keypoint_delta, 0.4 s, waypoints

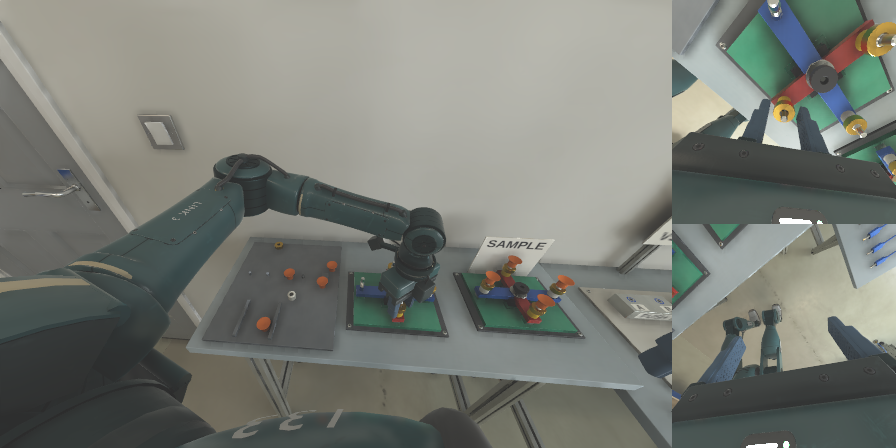R 380 248 70, 0 100 0, 91 0 -42, 110. L 140 436 278, 0 100 0, 85 0 53, 36. Base. Camera 506, 0 61 80, 100 0 0

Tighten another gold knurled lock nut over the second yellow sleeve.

R499500500 L501500500467499483531499518 B500500500
